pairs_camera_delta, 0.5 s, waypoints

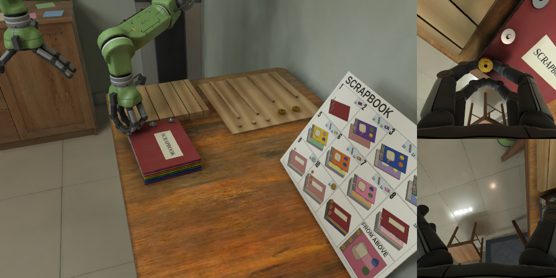R -490 -175 1011, 0 81 59, 100 -2 3, 126, tips 18 -100 127, 18 103 129, -18 101 129, -18 -103 128. L -232 -32 1050, 1 80 60, 85 31 -42, 19, tips 18 15 146, 18 -19 146, -18 -5 143, -18 5 143. Base. Camera 654, 0 -81 -59

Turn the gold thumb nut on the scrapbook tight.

R: position x=+0 y=+0 z=+0 rotation rx=+0.5 ry=-0.2 rz=+0.0 thumb thumb_x=+0 thumb_y=-1 thumb_z=-1 index index_x=+0 index_y=+0 index_z=+0 middle middle_x=+0 middle_y=+1 middle_z=+0 ring ring_x=+0 ring_y=+0 ring_z=+0 | L: position x=-4 y=+0 z=+5 rotation rx=+0.2 ry=+12.1 rz=+9.1 grip=-15 thumb thumb_x=+0 thumb_y=-20 thumb_z=-9 index index_x=+2 index_y=+27 index_z=-12 middle middle_x=+0 middle_y=+19 middle_z=-10 ring ring_x=+0 ring_y=-19 ring_z=-11 | base forward=+0 left=+0 turn_left=+0.0
